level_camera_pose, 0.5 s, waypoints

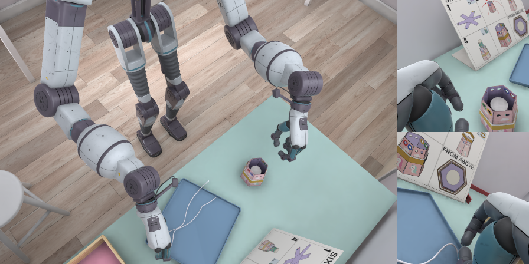R -53 1108 158, 6 96 -27, 25 -28 -93, 0, tips 24 46 133, 27 70 134, 9 55 86. L 339 1016 478, -32 94 -12, -36 -1 93, 6, tips 24 -40 133, 26 -77 135, 8 -54 93. Base. Camera 1932, 5 88 47, 100 -6 0
R487777289506596473525472407000t500500500i500500500m500500500 L585754370468594488464499593006t500500500i500500500m500500500 B500500500

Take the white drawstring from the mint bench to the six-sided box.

R487777289506596473525472407007t500492500i498508501m499499507 L585754369468594488464499593005
